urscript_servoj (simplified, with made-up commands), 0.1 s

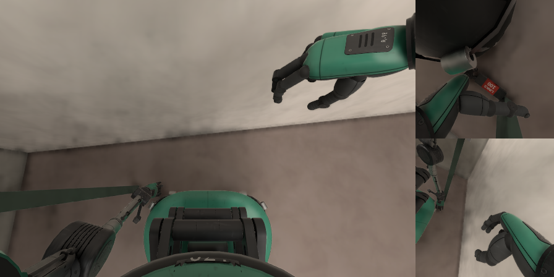R joints 78 90 -46 142 106 -57 -21, 420 -168 720, 0 1 -100, 34 94 1, 48, tips 15 15 124, 23 78 125, 7 78 125, -10 40 66, -22 39 59. L joints 21 10 -16 27 -21 -15 -62, 227 357 77, 18 73 -66, 5 66 75, 96, tips 80 9 104, 27 -143 97, 4 -137 115, -17 -145 98, -37 -121 88. Torso joints 24. Base. Head 0 46. Camera 270 0 981, 27 0 -96, 0 -100 0
right: servoj([1.3697, 1.5663, -0.8007, 2.4764, 1.8503, -1.0018, -0.3712])
right: rq_move(127)
right: set_thumb([0.015, 0.015, 0.124])
right: set_index([0.023, 0.078, 0.125])
right: set_middle([0.007, 0.078, 0.125])
right: set_ring([-0.010, 0.040, 0.066])
right: set_little([-0.022, 0.039, 0.059])
left: servoj([0.3613, 0.1689, -0.2706, 0.4763, -0.3640, -0.2569, -1.0850])
left: rq_move(0)
left: set_thumb([0.080, 0.009, 0.104])
left: set_index([0.027, -0.143, 0.097])
left: set_middle([0.004, -0.137, 0.115])
left: set_ring([-0.017, -0.145, 0.098])
left: set_little([-0.037, -0.121, 0.088])
set_torso([0.024])
set_base([0.000, 0.000, 0.0000])
set_head([0.0001, 0.8003])

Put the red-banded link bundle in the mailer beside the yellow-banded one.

right: servoj([1.3693, 1.5672, -0.8012, 2.4764, 1.8505, -1.0008, -0.3722])
right: rq_move(126)
right: set_ring([-0.010, 0.039, 0.066])
right: set_little([-0.021, 0.039, 0.059])
left: servoj([0.2958, 0.1857, -0.2605, 0.6054, -0.3842, -0.3355, -1.0753])
left: set_middle([0.008, -0.124, 0.122])
left: set_ring([-0.018, -0.144, 0.098])
left: set_little([-0.037, -0.122, 0.086])
set_base([0.000, 0.000, 0.0002])
